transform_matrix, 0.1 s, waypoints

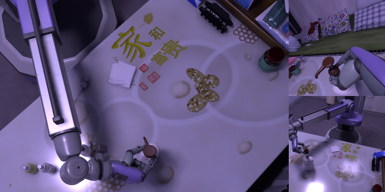R 823 -172 242, -3 84 -54, 100 2 -3, 10, tips 15 23 122, 16 63 122, 7 32 70, -8 29 64, -17 31 56. Camera 876 -251 1249, -19 19 -96, 70 71 0
matrix: 0.018 0.999 -0.033 0.823 0.538 0.018 0.842 -0.172 0.842 -0.033 -0.538 0.242; gripper: 0.010; thumb: 0.015 0.023 0.122; index: 0.016 0.063 0.122; middle: 0.007 0.032 0.070; ring: -0.008 0.029 0.064; little: -0.017 0.031 0.056

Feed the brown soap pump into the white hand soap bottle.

matrix: 0.019 0.999 -0.033 0.823 0.539 0.018 0.842 -0.172 0.842 -0.034 -0.538 0.202; gripper: 0.000; thumb: 0.019 0.059 0.107; index: 0.022 0.030 0.108; middle: 0.007 0.032 0.071; ring: -0.008 0.029 0.063; little: -0.017 0.031 0.057
